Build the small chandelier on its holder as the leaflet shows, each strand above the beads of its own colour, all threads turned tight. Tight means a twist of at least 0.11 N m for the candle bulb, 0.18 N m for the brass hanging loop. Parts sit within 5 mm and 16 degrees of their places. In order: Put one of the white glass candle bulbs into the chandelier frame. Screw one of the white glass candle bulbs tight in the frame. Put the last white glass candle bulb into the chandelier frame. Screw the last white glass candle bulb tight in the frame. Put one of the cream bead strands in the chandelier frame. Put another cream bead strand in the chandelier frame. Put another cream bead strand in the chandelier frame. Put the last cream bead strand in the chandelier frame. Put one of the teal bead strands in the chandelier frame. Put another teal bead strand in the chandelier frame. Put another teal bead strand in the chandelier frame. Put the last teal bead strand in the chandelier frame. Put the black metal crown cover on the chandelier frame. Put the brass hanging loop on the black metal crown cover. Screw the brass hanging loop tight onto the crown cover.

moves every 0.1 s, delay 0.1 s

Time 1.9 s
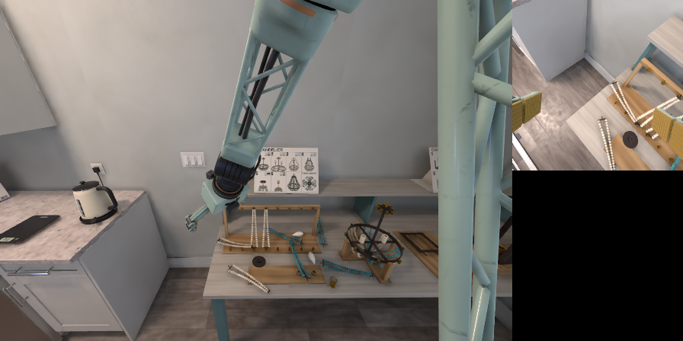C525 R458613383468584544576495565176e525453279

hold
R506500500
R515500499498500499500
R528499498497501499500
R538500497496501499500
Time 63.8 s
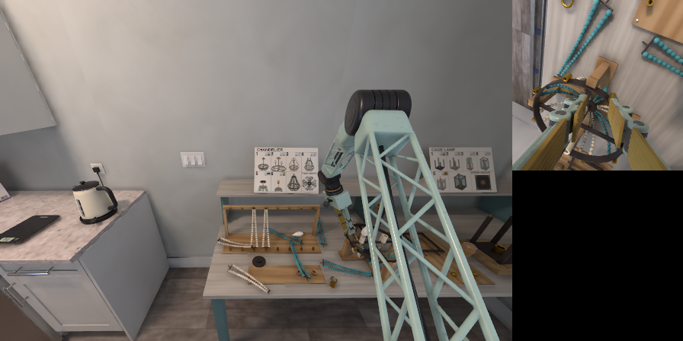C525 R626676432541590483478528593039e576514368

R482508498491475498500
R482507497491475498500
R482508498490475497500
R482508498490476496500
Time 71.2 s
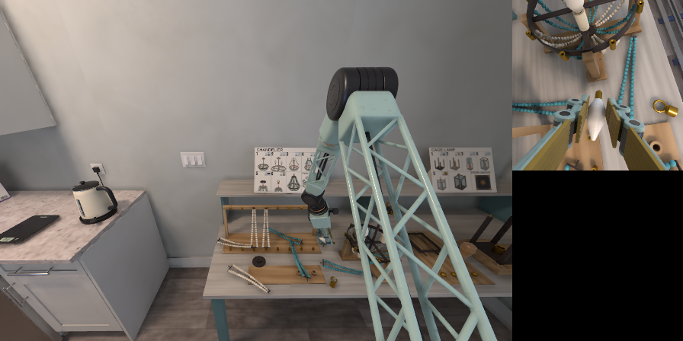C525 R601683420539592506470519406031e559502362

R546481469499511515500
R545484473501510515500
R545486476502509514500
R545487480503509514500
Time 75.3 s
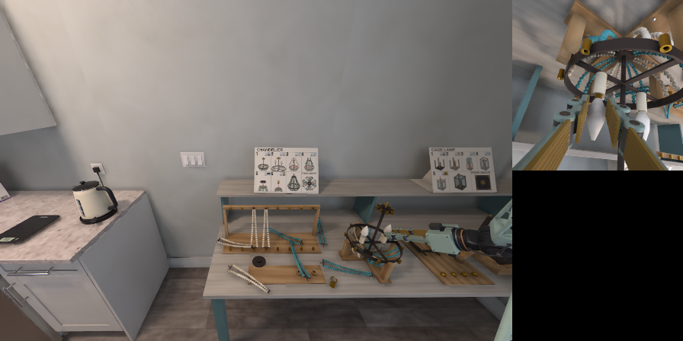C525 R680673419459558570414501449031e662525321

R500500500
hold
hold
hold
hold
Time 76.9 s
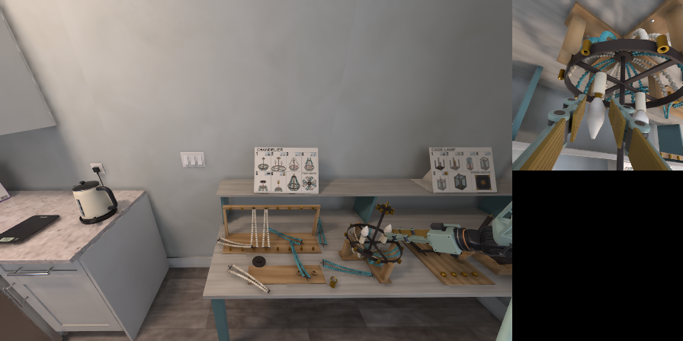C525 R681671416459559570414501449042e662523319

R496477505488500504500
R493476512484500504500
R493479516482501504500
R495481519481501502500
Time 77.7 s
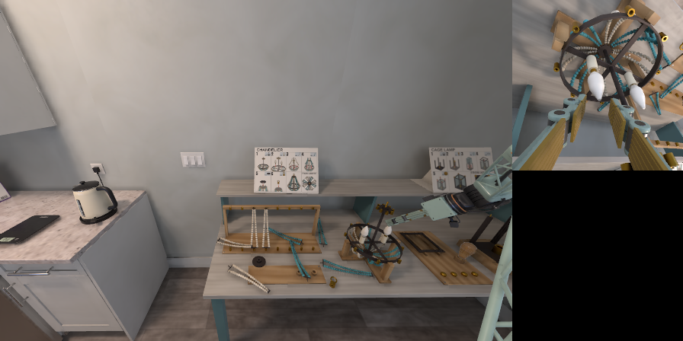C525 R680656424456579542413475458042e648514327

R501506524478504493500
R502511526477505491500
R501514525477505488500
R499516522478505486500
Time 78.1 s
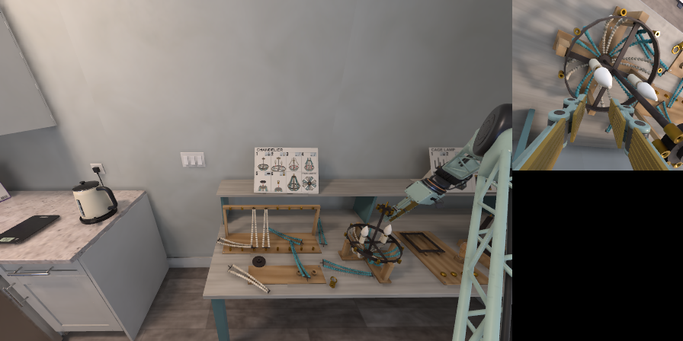C525 R681657434464592518409470471042e642523342

R496514514478504485500
R494512503478503484500
R492510492478502484500
R491504481477501484500
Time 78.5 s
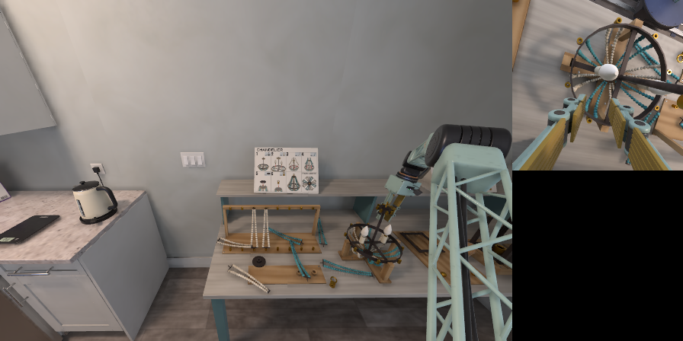C525 R680662439482598489403481485042e632536358

R492502476478501485500
R494505474481500487500
R497509476486499491500
R499516481492499495500
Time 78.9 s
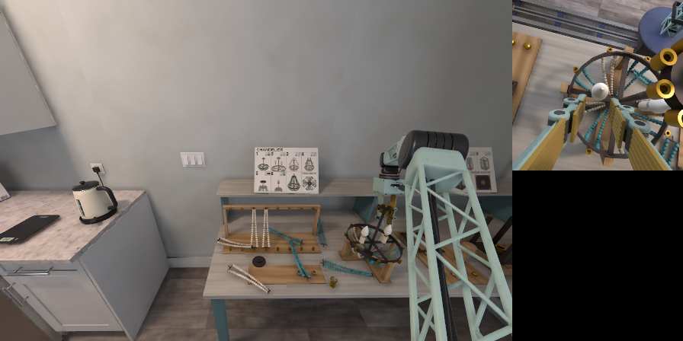C525 R677664431500593463400497491042e623541367

R500518488
hold
R499503499
hold
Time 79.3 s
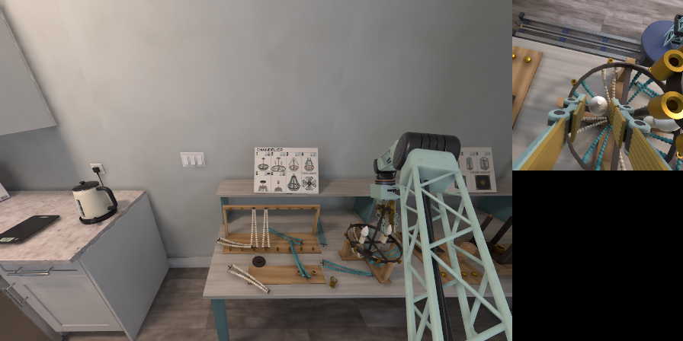C525 R677669426505590457400500490042e622542369

hold
hold
R500501499499500500500
hold
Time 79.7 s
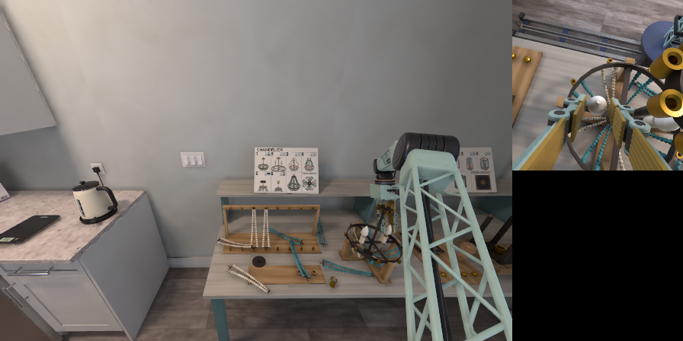C525 R677669426505590457401500490042e621543369

hold
hold
R500499501
R500499501501500501486
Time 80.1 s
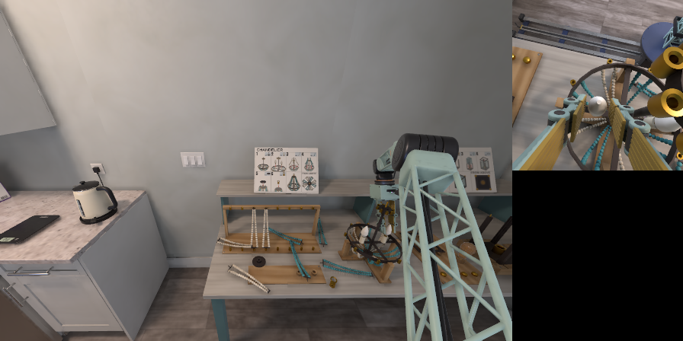C525 R677670426505590456401500490042e622543369

R500499501
hold
hold
R500500500500503500500
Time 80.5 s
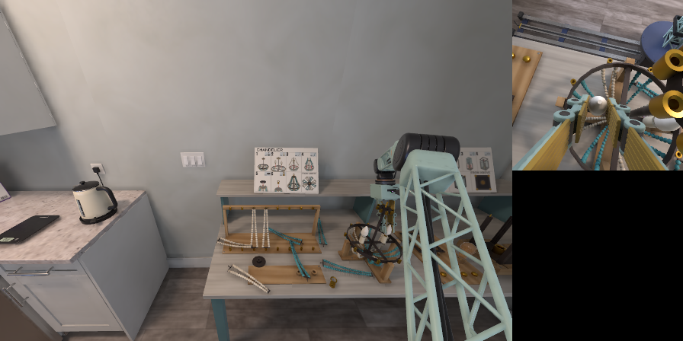C525 R677669426504590457401499490031e622543369

R501500500500518500496
R502500500500535500500
R503500499500545501500
R503500499500547500500
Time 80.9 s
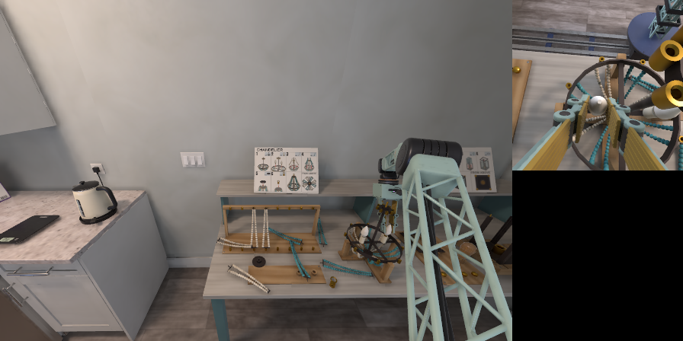C525 R677669426493590457401499514031e627548368

R503500498500546499500
R503500497500546498500
R502500497500546498500
R502500497499546499500
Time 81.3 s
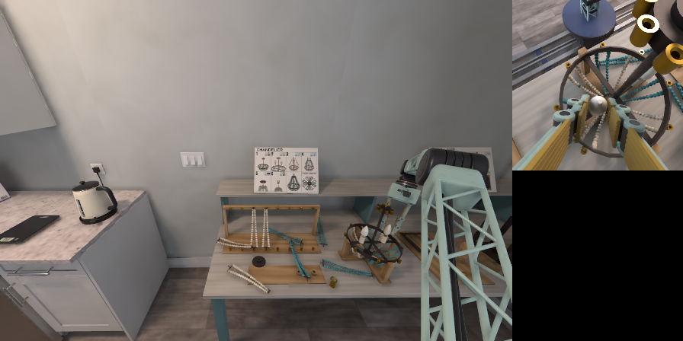C525 R679669425467590471431498573031e641552361

R501501497499545500500
R501500497498545500500
R500500497498545500500
R500500497498545501500
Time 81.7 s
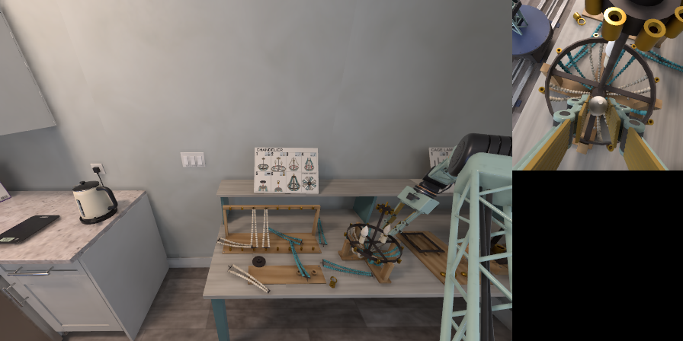C525 R679669424457590499491497600031e647537348

R499500497498545501500
R499500497497545501500
R498500497497544501500
R498500497497544502500
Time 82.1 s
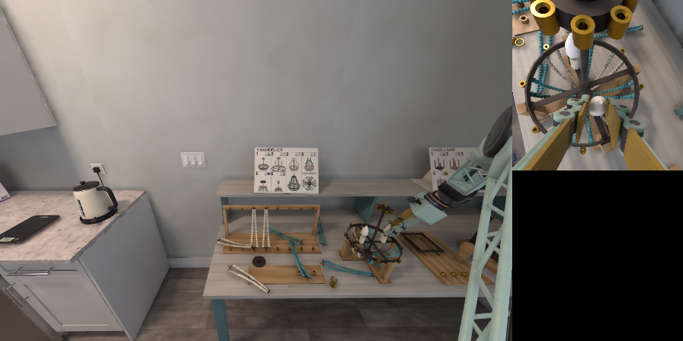C525 R679669423465590527555496583031e645518335

R497500498497544502500
R497500499497544503500
R496500499497544503500
R496500500497541503511
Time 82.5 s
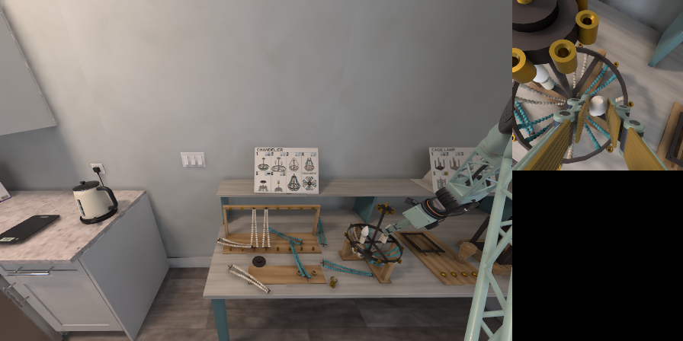C525 R678669422489589544595497531031e636504329

R497500500498526502500
hold
hold
hold
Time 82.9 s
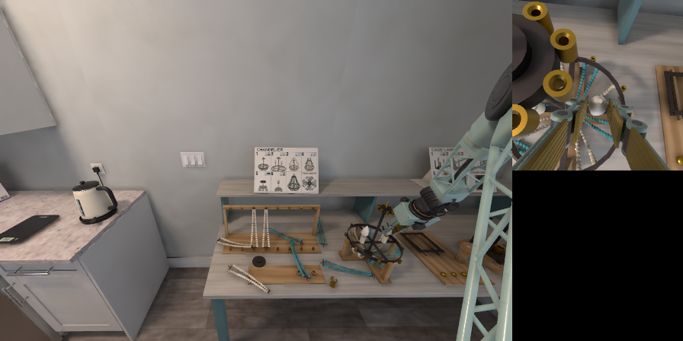C525 R677669422506590544600498491042e627499331

hold
R500500500500497500500
R501500501500481500500
R502500502500464500500
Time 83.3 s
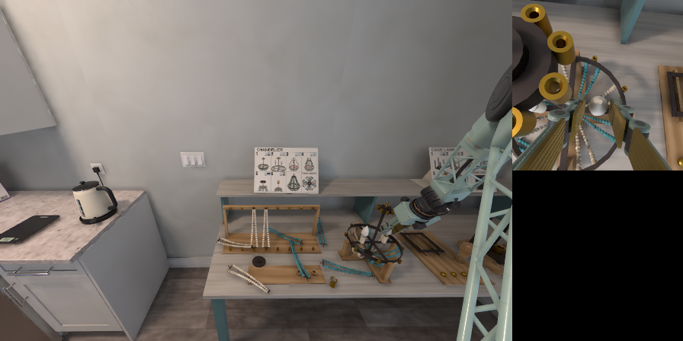C525 R677669422503590543600499494042e628499330

R504501501500455501500
R503500501500453502500
R503500501500453502500
R503501503501453501500
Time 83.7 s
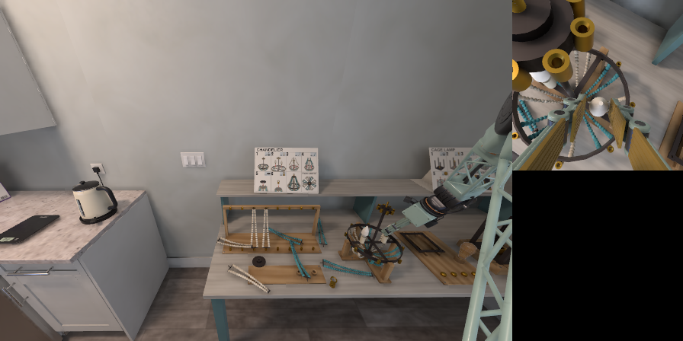C525 R678669422481591538588499548042e638508331

R502501503501453501500
R501501503501453501500
R500501504500453501500
R500501504500453501500
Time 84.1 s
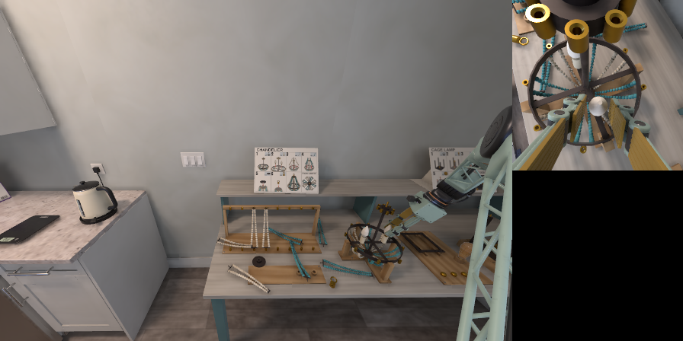C525 R679669423461590518539499592042e646524339

R499501505499453501500
R498502505499453501500
R497502505499454500500
R497501504499453500500
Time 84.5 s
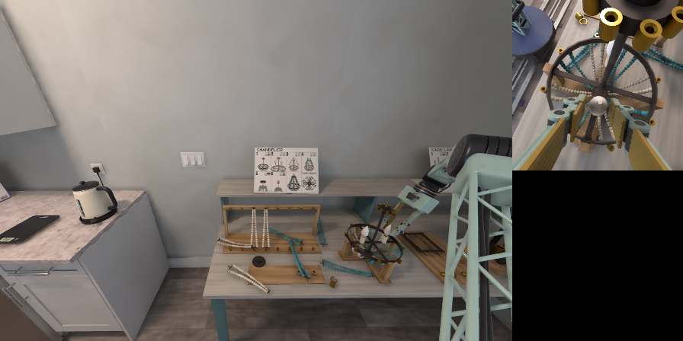C525 R680669424458590490474499597042e646542352

R496500503499453500500
R496501503499453500500
R495500503499453499500
R495501503499452499500
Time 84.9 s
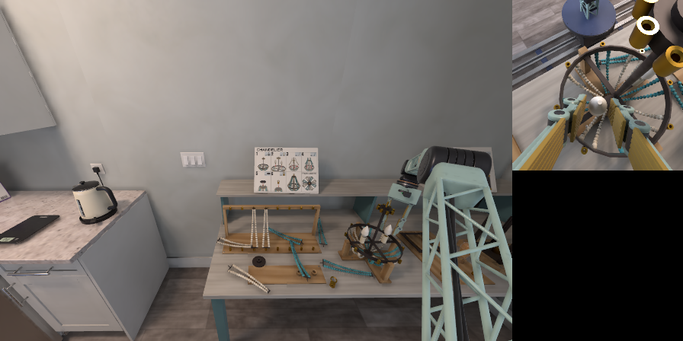C525 R679669425473590467421498561042e638552363

R495500502499452499500
R496500501499455498486
R496499501500471498500
R497498502500488499500
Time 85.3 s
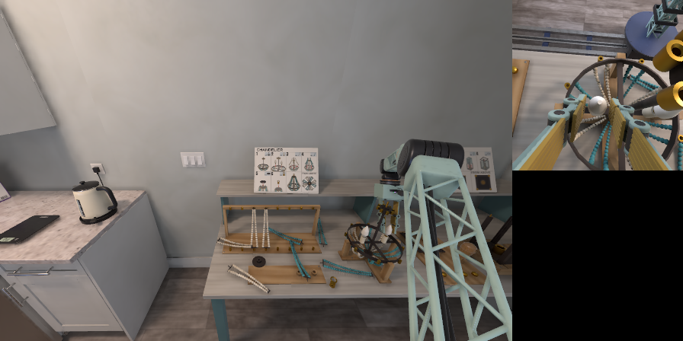C525 R678670425498590457400498501042e625546368

hold
R499499501
hold
R499499501500503500496
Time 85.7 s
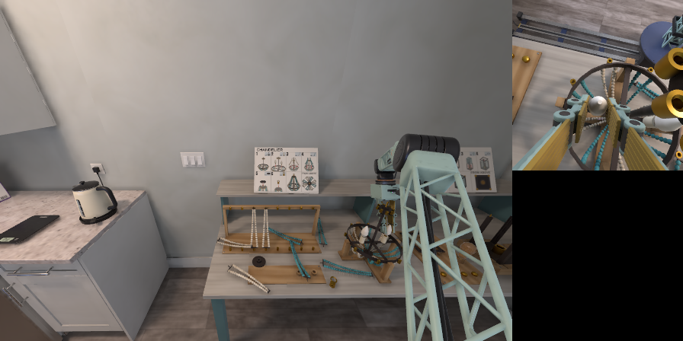C525 R677670426503590456400499490031e622544369

R500499501500518500500
R502499501500535500500
R503500499501545500500
R503500498500546499500
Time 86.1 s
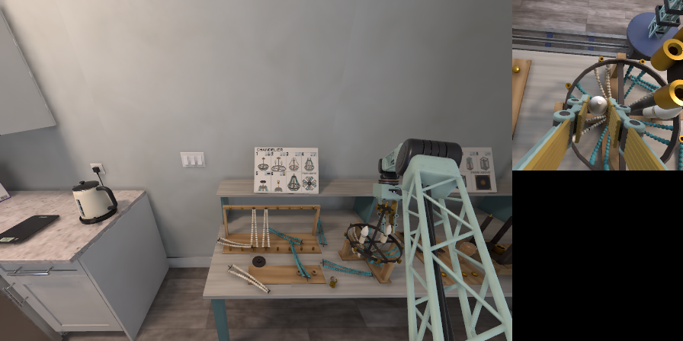C525 R678670426492590457401499515031e627549368

R503500498500546498500
R503500498499546498500
R502500497499546498500
R502500497499546499500
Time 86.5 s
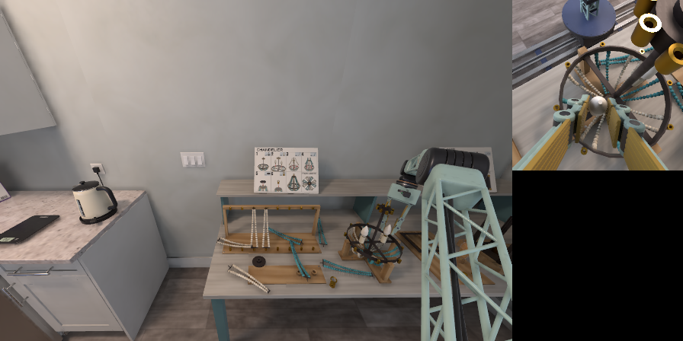C525 R679670425467590471431498573031e641552361

R501500497498546499500
R501499497498545500500
R500499497497545500500
R500499496497545501500
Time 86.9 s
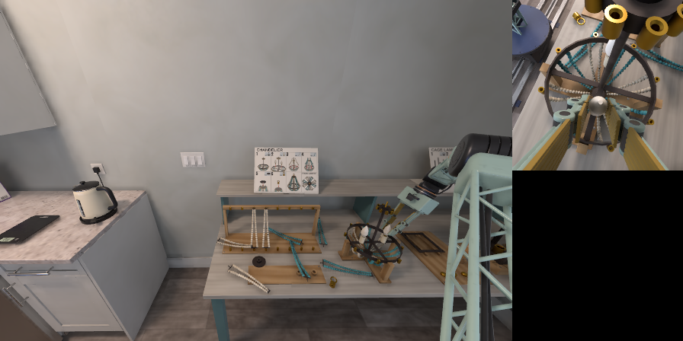C525 R679670424457590499491497600031e647537348

R500499496497546501500
R499499496497545501500
R498499497497545501500
R498499497497545502500
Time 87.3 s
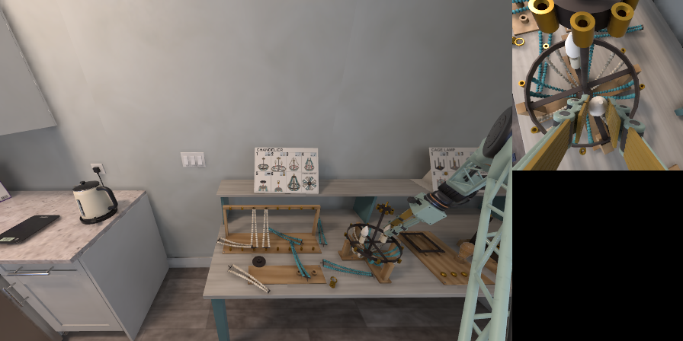C525 R679670423465590527555496584031e645519335

R497498498496544503500
R496498499497544503500
R496498499497544503500
R496498499498542503500
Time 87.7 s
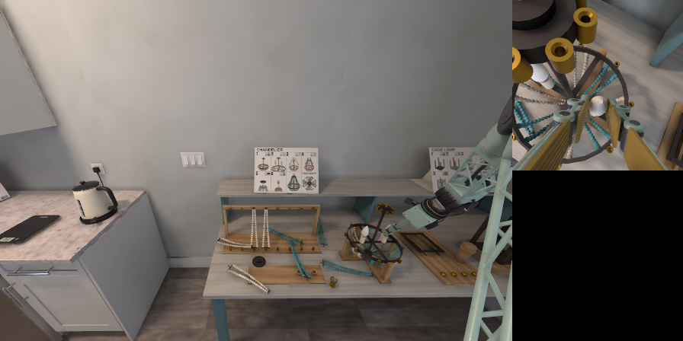C525 R678670422488589543595497532031e635505330

R497498499498527503500
hold
hold
hold
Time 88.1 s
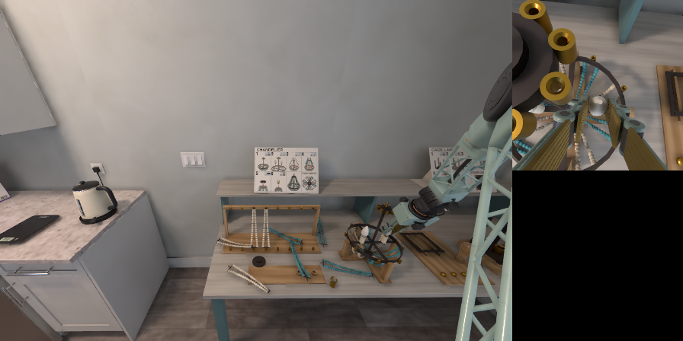C525 R677670422505590542600498492031e627499331

R500499499501501501511
hold
hold
hold
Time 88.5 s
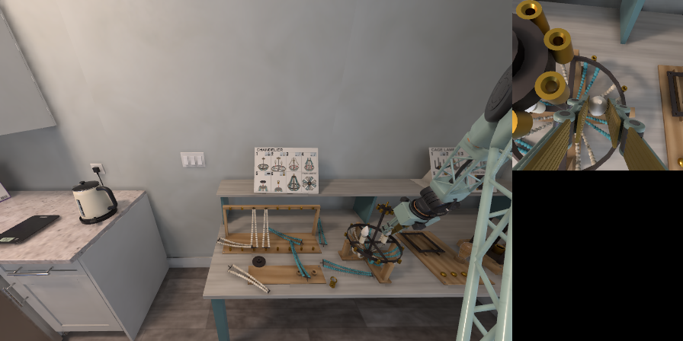C525 R677670422504590543600499492032e628500331

hold
hold
R500500500500496500500
R501500501500481500500
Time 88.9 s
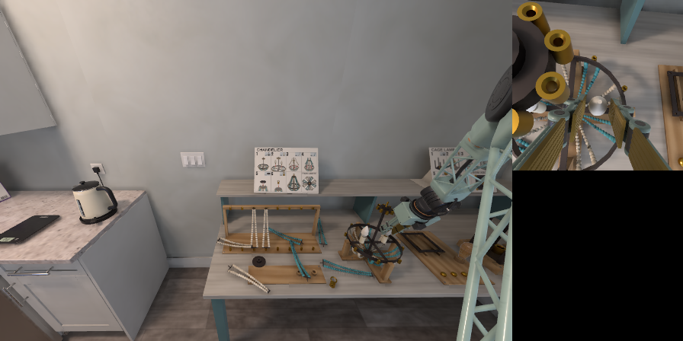C525 R677670422504590543600500492042e628499331

R503500502500465500500
R504501501500455501500
R503500501501453501500
R503500501501453501500
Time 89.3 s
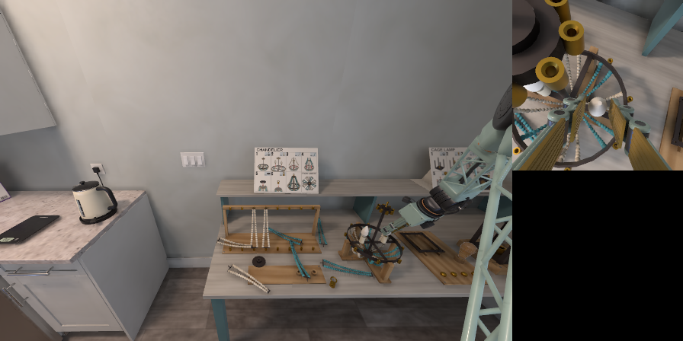C525 R678670422487591540594499533042e635505331

R502501502500453501500
R502501503500453501500
R502502503500453502500
R501501503500454501500
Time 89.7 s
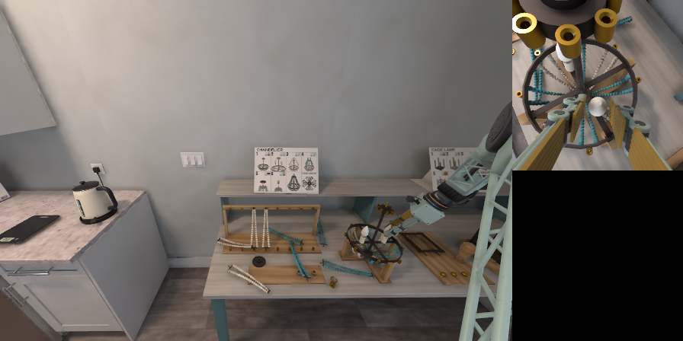C525 R679669423465591524554499584042e644519336

R500502504500454501500
R498501504500453501500
R499502504499453501500
R498502503499453500500
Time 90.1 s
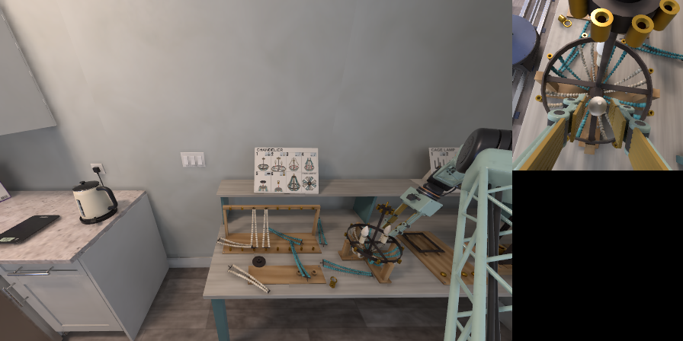C525 R680669424457590497491499600042e647538348

R497501503499453500500
R496501503499453499500
R496501503499453499500
R496500503499453499500
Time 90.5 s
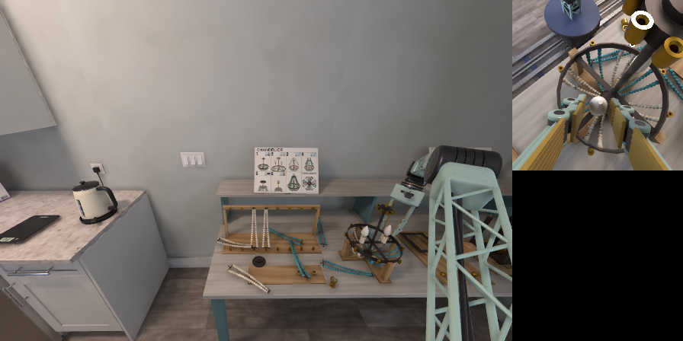C525 R679670425467590472431498573042e640551360

R496500502499453499500
R496500501499453498500
R496499501499455498486
R497499502499470498500
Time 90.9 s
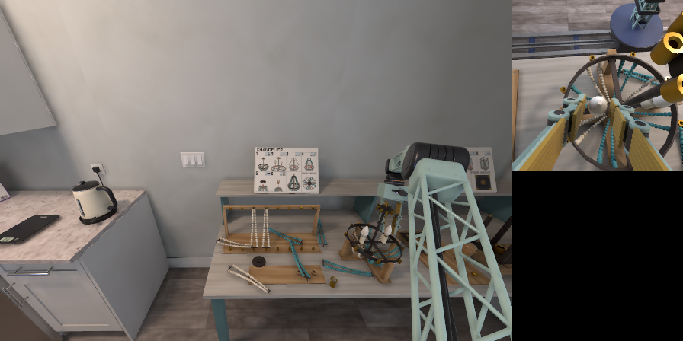C525 R678670425491590458401498516042e628549368

hold
hold
R499499500500503499500
R501499500500518499500
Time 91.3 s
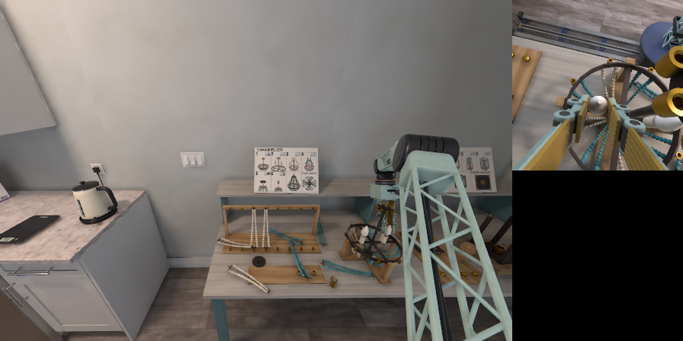C525 R677670426504590456401499490031e622544369

R502499500500535500496
R503500499500545501500
R503500499501547500500
R503500498501546499500
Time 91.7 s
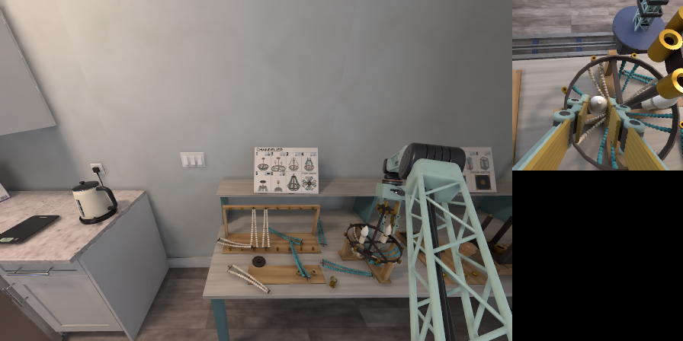C525 R678670426485590458405499530031e631552368

R503500498500546498500
R502500498499546499500
R501500498499546500500
R501500497499546500500
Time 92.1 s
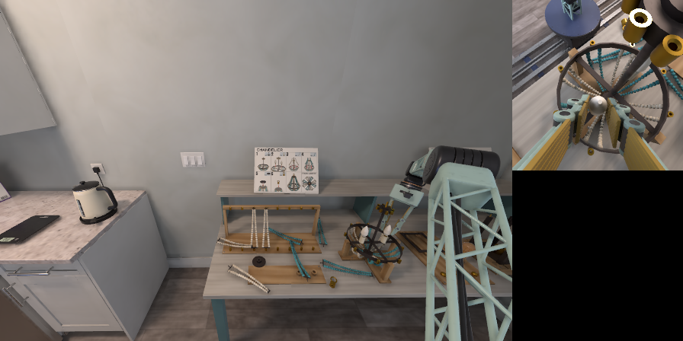C525 R679670425463590477444499583031e643549358

R501500497499546500500
R500500497498545500500
R500500497498545500500
R499500497498545501500
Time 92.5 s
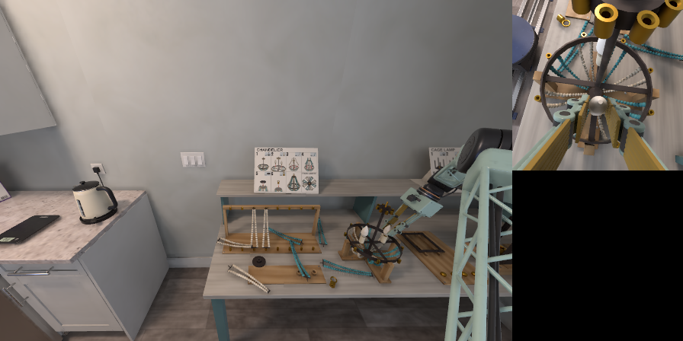C525 R679670424457590506508497600031e647533345

R499500498498545501500
R498500498497545502500
R497499498496544502500
R497499499497544502500
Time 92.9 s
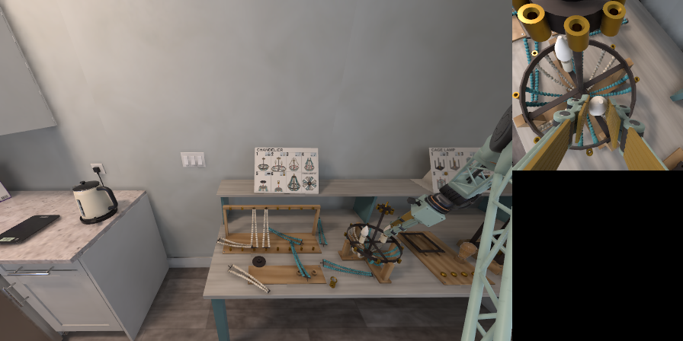C525 R679670423469589533568496573031e643515333

R496500499497544502500
R496500499497544503500
R496500499497541503511
R497500500498526502500
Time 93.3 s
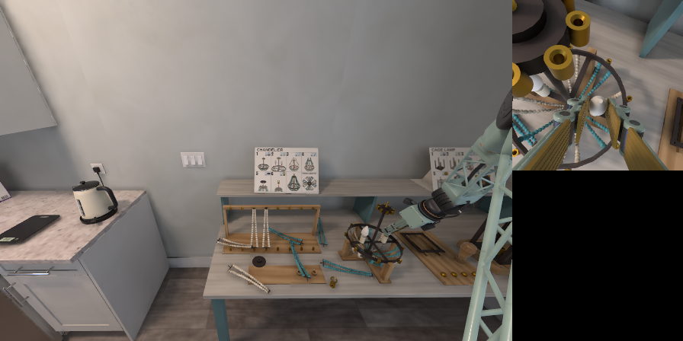C525 R678670422495589545599497516031e633502330

hold
hold
R499501500499495501500
R500500500499481501500
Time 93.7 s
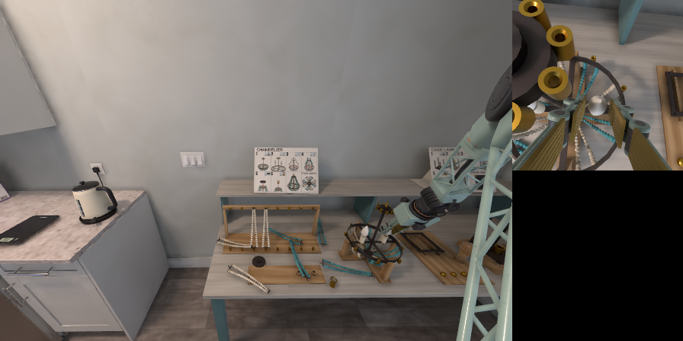C525 R677670422505590544600499492042e628499331

R502500501499465501500
R504501502500455501500
R503500502500452501500
R503500502501452501500
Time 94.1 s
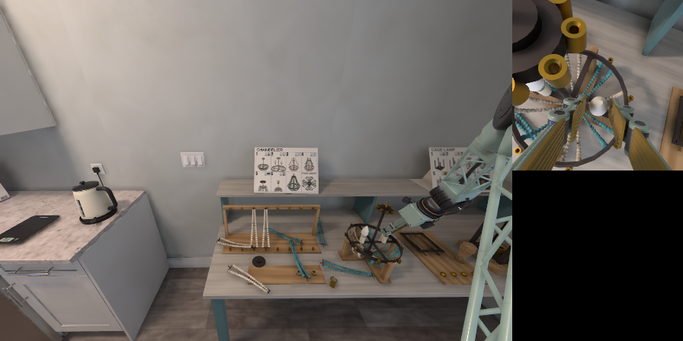C525 R678670422487590541595499532042e635505330

R503500502501453501500
R502501502500453502500
R501501503500453502500
R500501505500453501500
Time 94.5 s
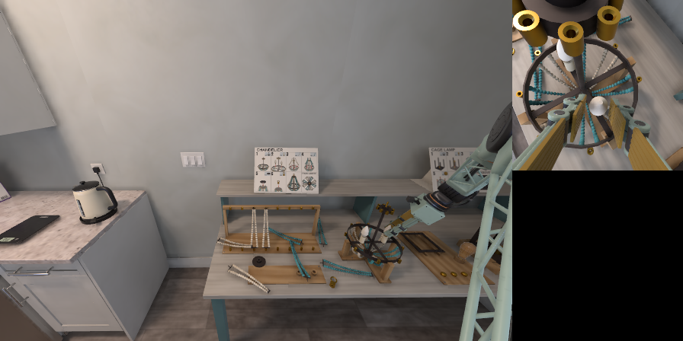C525 R679670423465591523554499584042e645520337

R500501504501453501500
R499501505500453501500
R498502504500453501500
R497501505499453500500
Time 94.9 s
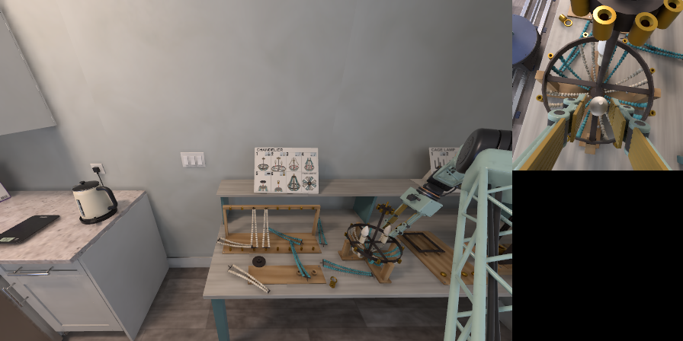C525 R680670424457590497491499600042e647538348

R496501504499453500500
R496501504499453500500
R495500503499453500500
R495500503499453499500
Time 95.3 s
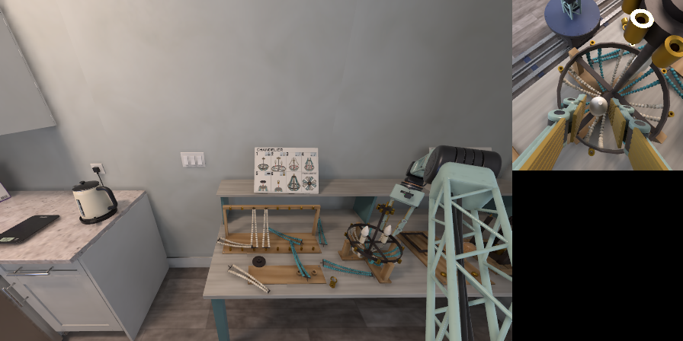C525 R679670425468590471432499573042e640551361

R495500503499452499500
R495500502499452499500
R495499501499455499500
R496499501499470499500
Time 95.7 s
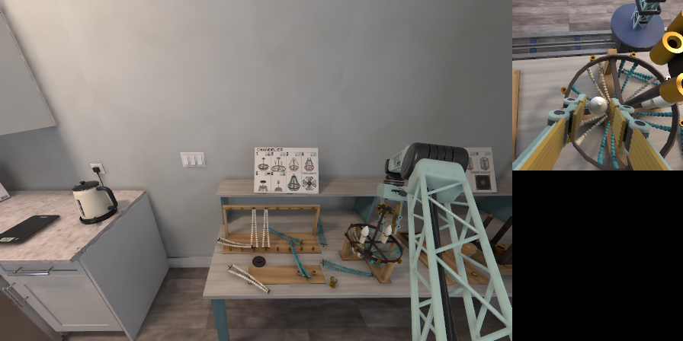C525 R678670426491590458401498516042e628549368

hold
R500500501500498499500
hold
R499500501501500500486
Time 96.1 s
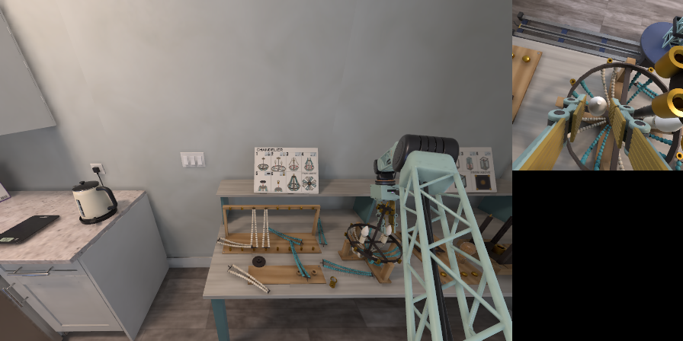C525 R677670426504590456401499490042e622544369

R499501501
R499500500500500500500
hold
R499500500500503500500
